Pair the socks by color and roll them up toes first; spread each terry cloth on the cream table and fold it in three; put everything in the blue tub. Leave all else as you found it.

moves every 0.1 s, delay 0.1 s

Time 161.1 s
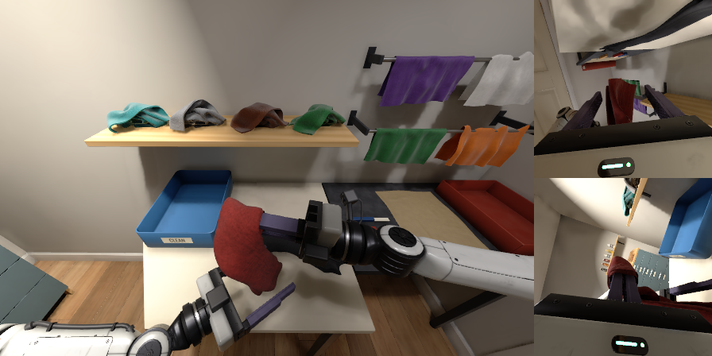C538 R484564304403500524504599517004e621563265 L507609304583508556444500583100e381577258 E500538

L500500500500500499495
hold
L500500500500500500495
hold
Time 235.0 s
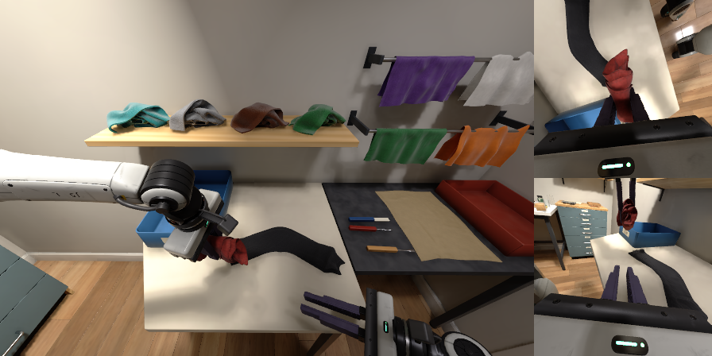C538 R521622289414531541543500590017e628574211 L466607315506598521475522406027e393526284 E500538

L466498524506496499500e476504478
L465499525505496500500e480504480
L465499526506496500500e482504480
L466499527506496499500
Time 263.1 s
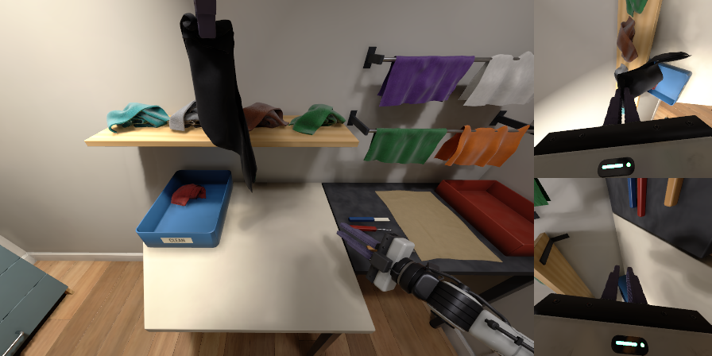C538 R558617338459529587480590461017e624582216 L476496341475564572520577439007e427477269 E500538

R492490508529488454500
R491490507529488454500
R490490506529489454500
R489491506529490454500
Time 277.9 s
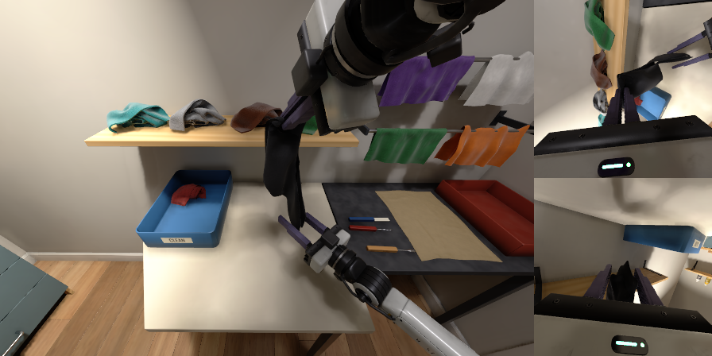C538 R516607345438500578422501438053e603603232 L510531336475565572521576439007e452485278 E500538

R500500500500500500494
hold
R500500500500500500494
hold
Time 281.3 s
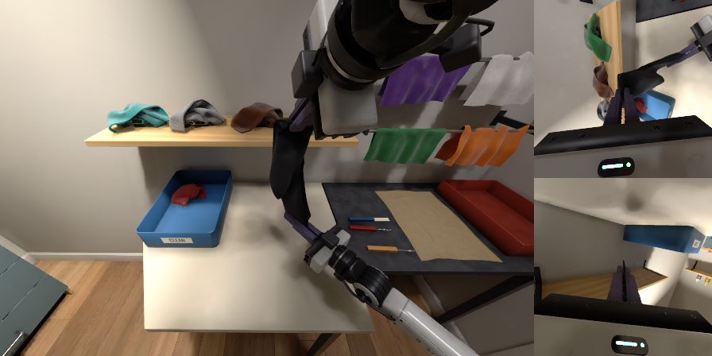C538 R516607345437500578422501437004e603603232 L514532334488564576509576436007e447484278 E500538

L510500495500513500500
L510501496500513500500
L509501497500513500500
L509500496500514500500
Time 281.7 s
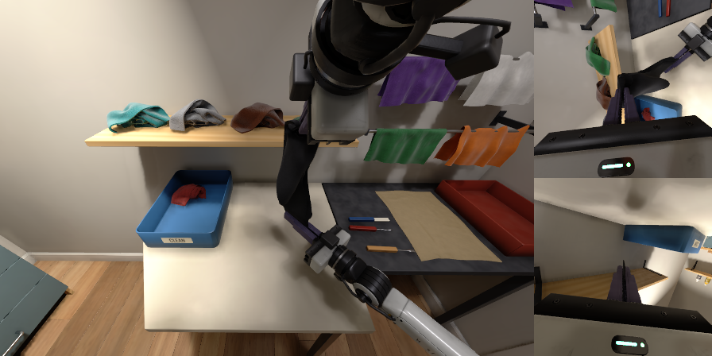C538 R516607345438500578422501438004e603603232 L519532332504564576496576436007e441484279 E500538

L508499496500514500500
L508500497500513500500
L508500497500513500500
L507500497500513500500
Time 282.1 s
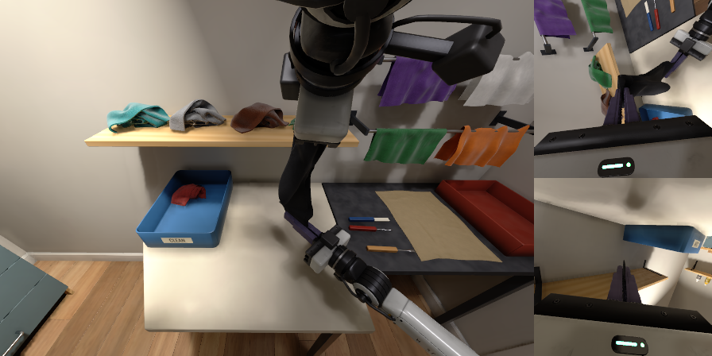C538 R516607345437500578422501437004e603603232 L522532330519564574483577438007e434487281 E500538

L506500498500513500500
L507499498500514500500
L507499497500514500500
L506499497500513500500
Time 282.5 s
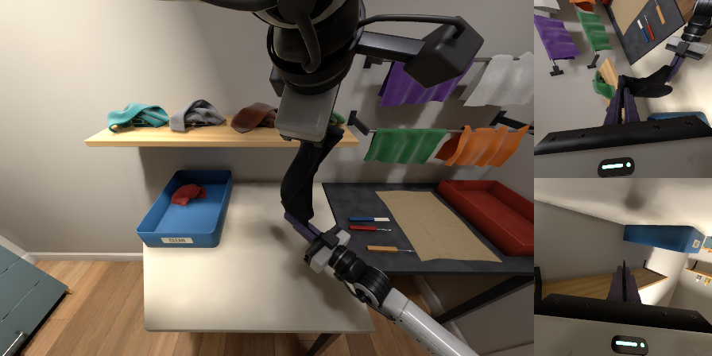C538 R516607345438500578422501438004e603603232 L526532329534564569471577443007e427491283 E500538

L506499497500513500500
L507499496500514499500
L506499497500514499500
L505499497500513500500
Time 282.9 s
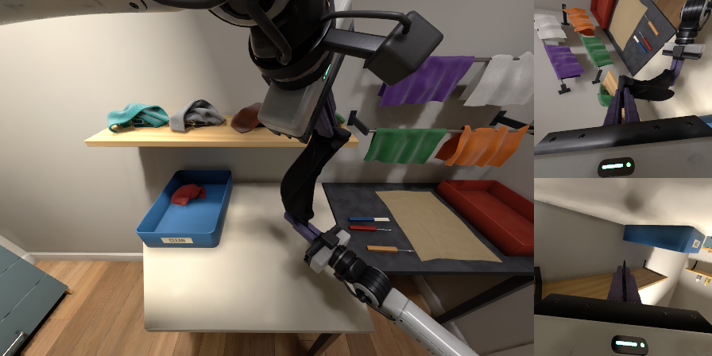C538 R516607345438500578422501438004e603603232 L528531328548564560460577450007e421495285 E500538

L504499497500513500500
L503499498500511500500
L502499499500507500500
L502499499500504500500
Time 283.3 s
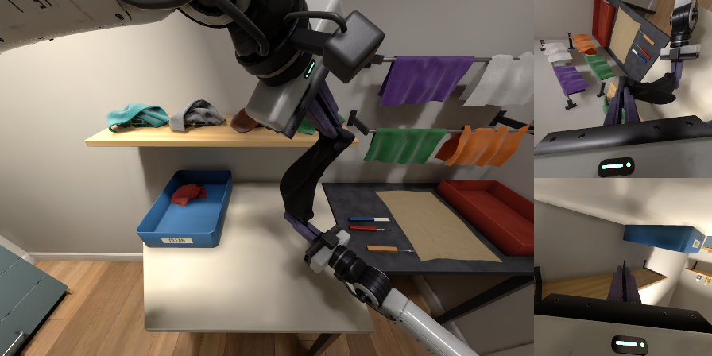C538 R516607345438500578422501438004e603603232 L530531326558564550451577458007e417501287 E500538

hold
hold
hold
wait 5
R500500500499500501500
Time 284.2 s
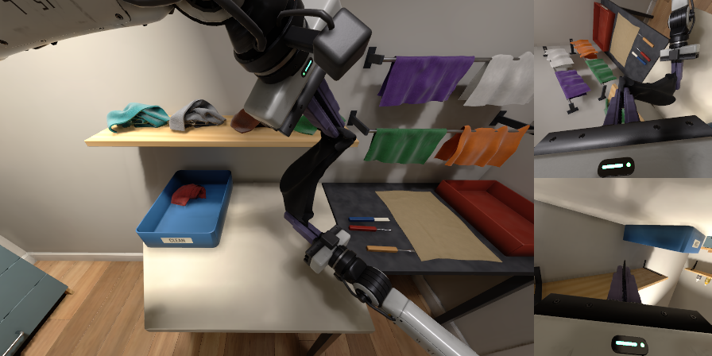C538 R516607345438500578422501438004e603603232 L531531326560564548450577460007e417502288 E500538

R500500500495500507500 L500500501
R500500500489500514500 L501501502
R500501500481500523500 L502501502
R500500500476500529500 L502501502
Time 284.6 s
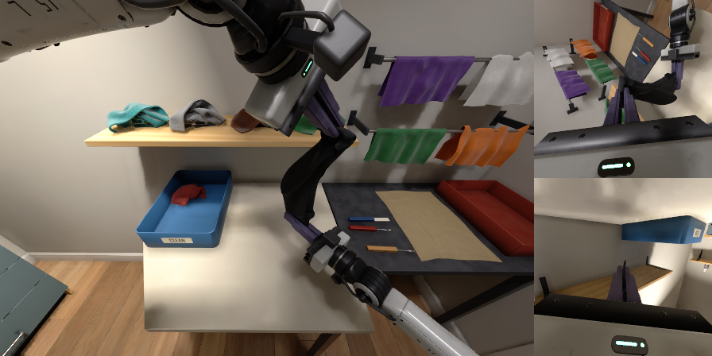C538 R516607344437500578423481439004e603603232 L531531327560564548450577460007e417502288 E500538

R500500500474500532500 L502502502
R500500500474500532500 L502503502
R500500500474500532500 L502503502
R500500500474500532500 L503503503
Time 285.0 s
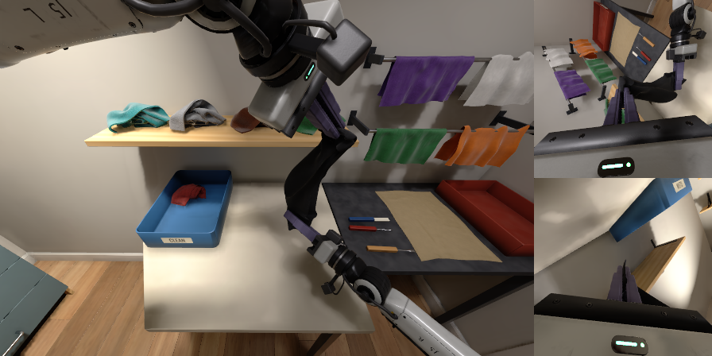C538 R516607344437500578446427457004e603603232 L532532328560564548450577460007e418502289 E500538

R500500500474500532500 L503503503
R500500500474500532500 L502503502500500500500
R500500500474500532500 L501504502
R500500500474500532500 L501505501
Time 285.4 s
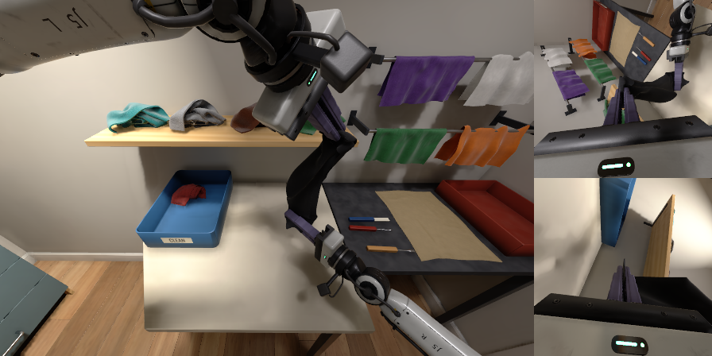C538 R516607344437500578491401493004e603603232 L533534329560564548450576460007e419503289 E500538

R500501500474500532500 L501507500e500499499
R500501500474500532500 L500508500
R500500500474500532500e504496504 L499507501
R499499500474500532500e511490510 L499507501
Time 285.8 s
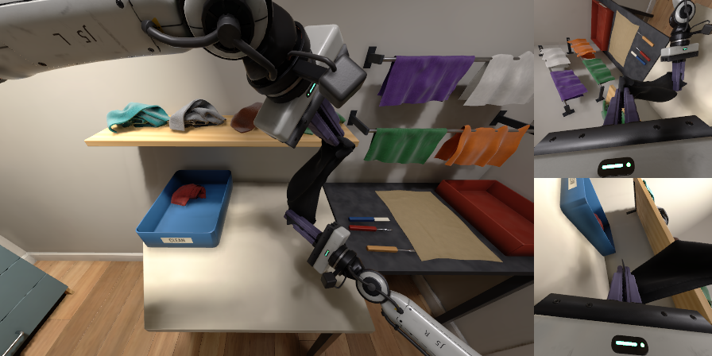C538 R516607344437500578539414532004e603603232 L533537329560564548450577460007e419503289 E500538

R500500501474501532500 L500508500
R500500501474501532500 L500508500
R500500500474500533500 L499508500
R500500499474500533500 L499508500
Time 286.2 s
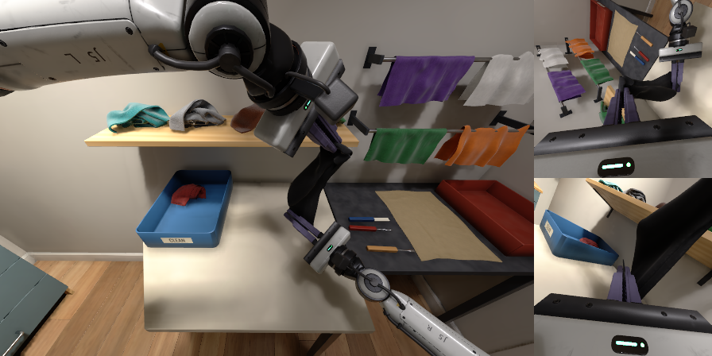C538 R516607345437500578572460558004e605601234 L533541329560564548450577460007e418505290 E500538

R500500500474500532500 L500507500
R500500500474500532500 L500507500
R500501500474500532500 L500508500
R500500500474500532500 L500508500
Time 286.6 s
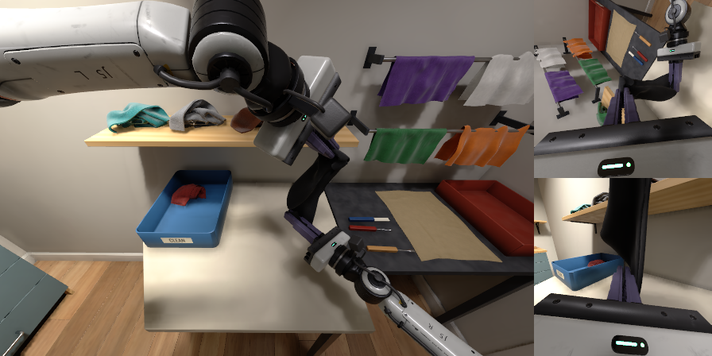C538 R516607344437500578576524561004e603603232 L532544329560564548450577460007e418506291 E500538

R500500500474500532500 L500508500
R500500500474500532500 L500508501
R500500500474500532500 L499507501
R500500500474501532500 L499507500
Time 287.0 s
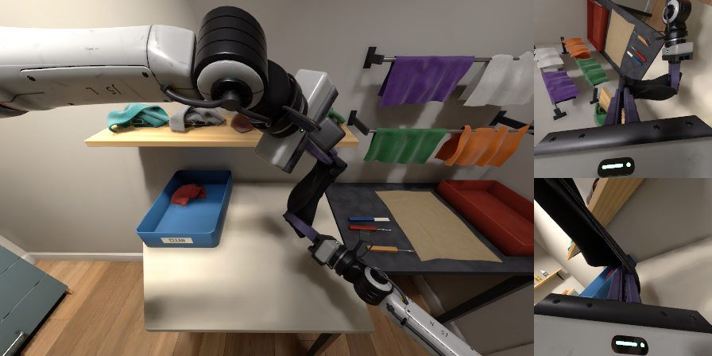C538 R516607345437500578550577540004e603603232 L533548330560564548450577460007e417508291 E500538

R500500500474501532500 L500508500
R499500500474500532500 L500508500
R500500500474500532500 L500508500
R500501500474500532500 L499507500
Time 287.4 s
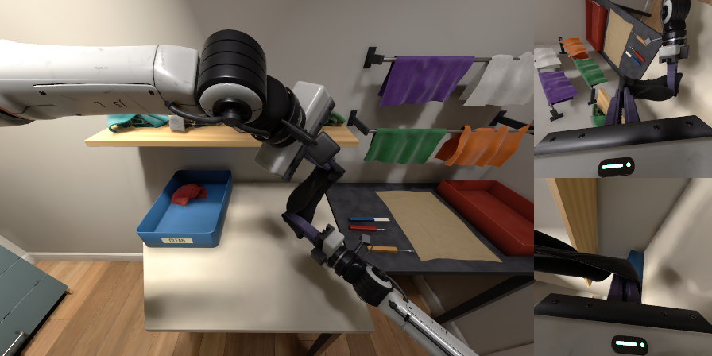C538 R516607345437500578504600503004e603603232 L532551330560564548450577460007e417509292 E500538

R500500500474500532500 L499507500
R500500500474500532500 L500507500
R500500500474500532500 L500508501
R500500500475500531500 L500508500
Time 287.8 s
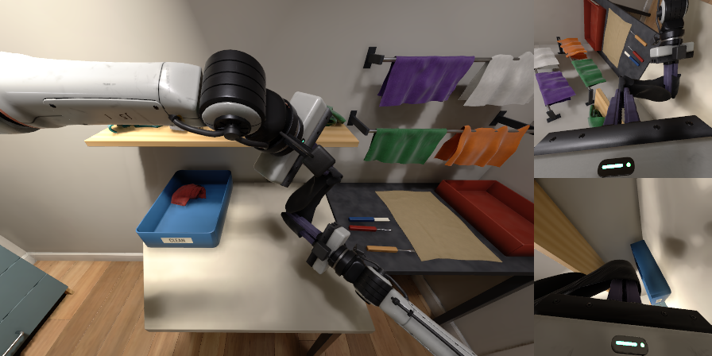C538 R516607344437500578457584465004e603603232 L532555330560564548450577460007e417511293 E500538

R500500500480500526500 L499506500
R500500500485500518500 L499504501
R500500500492500509500
R500500500498500503500
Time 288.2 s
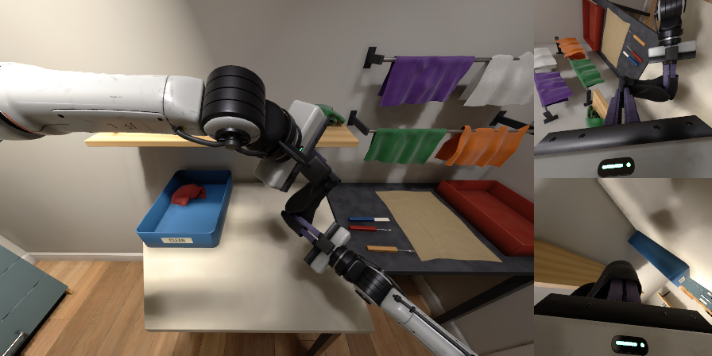C538 R516607345437500578434552446004e603603232 L532557330560564548450577460007e417513293 E500538

hold
hold
hold
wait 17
R500500500494500507500 L501501499
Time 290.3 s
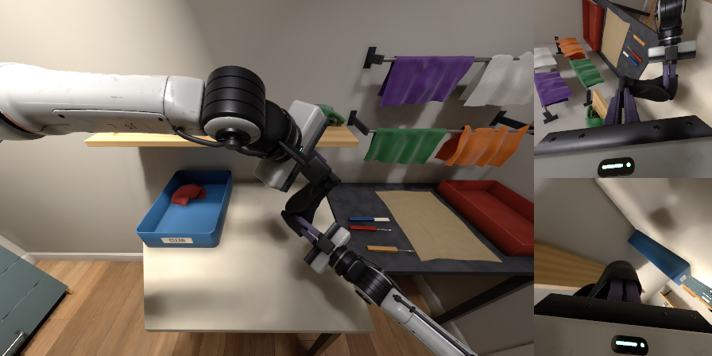C538 R516607344437500578433551446004e603603232 L532557330560564548450577460007e417513293 E500538

R500500500488500515500 L501503500
R500500500481500523500 L500505500
R500501500476500530500 L500507501
R499500500474500532500 L499508501
